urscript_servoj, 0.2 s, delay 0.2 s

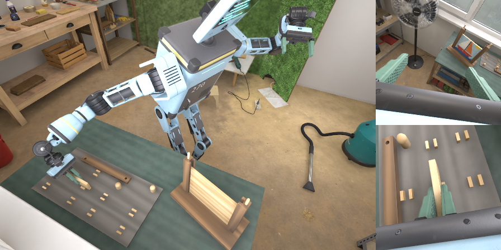R joints -36 37 73 58 -74 87 -103, 5 -732 59, 60 21 -77, 34 -94 0, 11. L joints 88 66 -16 124 -74 77 11, 420 243 526, 54 -69 -48, -77 -64 5, 110. Torso joints 447. Base. Camera 688 -727 930, -49 51 -71, 70 71 3
servoj([-0.6274, 0.6501, 1.2703, 1.0203, -1.2937, 1.5240, -1.7894]) # right
rq_move(229) # right
servoj([1.5304, 1.1441, -0.2784, 2.1642, -1.2982, 1.3439, 0.1911]) # left
rq_move(0) # left
set_torso([0.447])
set_base([0.000, 0.000, 0.0000])

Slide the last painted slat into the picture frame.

servoj([-0.7725, 0.5915, 1.4211, 1.3243, -1.2356, 1.5409, -1.5348]) # right
rq_move(255) # right
set_base([0.000, 0.000, -0.0003])
